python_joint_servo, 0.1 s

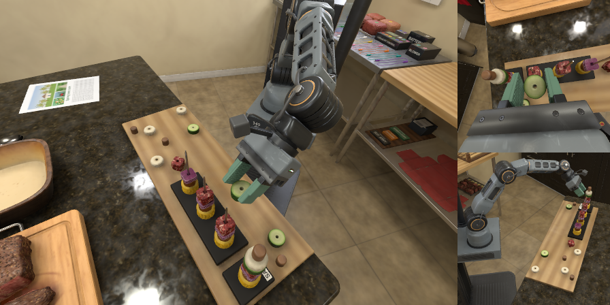R joints -16 32 71 -41 50 -114, 689 83 213, 62 -35 -71, -49 -87 0, 39. Torso joints 495. Base. Camera 908 151 552, -62 -27 -74, -45 89 5
arm.servo_j([-0.280, 0.564, 1.242, -0.724, 0.867, -1.998])
arm.gripper.move(0.039)
torso.move(0.495)
base.move(0.000, 0.000, 0.000)

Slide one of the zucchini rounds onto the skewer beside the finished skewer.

arm.servo_j([-0.281, 0.598, 1.179, -0.712, 0.884, -2.019])
arm.gripper.move(0.037)
